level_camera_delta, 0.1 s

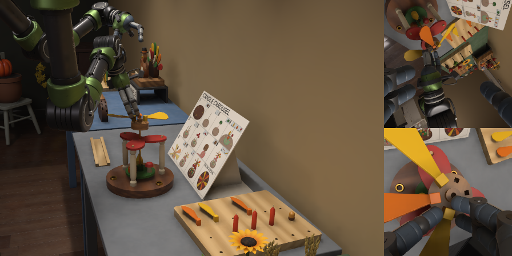R -184 429 1419, 39 89 -23, 13 -30 -95, 10, tips 0 -14 145, 12 12 146, -12 15 147. L -223 235 1663, 35 62 -71, 83 -55 -7, 70, tips 0 44 145, 12 -43 146, -12 -43 146. Base. Camera 685, 1 32 95, 100 -3 0

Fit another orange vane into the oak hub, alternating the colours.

R498481498501503500509t500495501i500506501m500504500 L500500500500500500501t500501500i500500500m500500500 B500500500
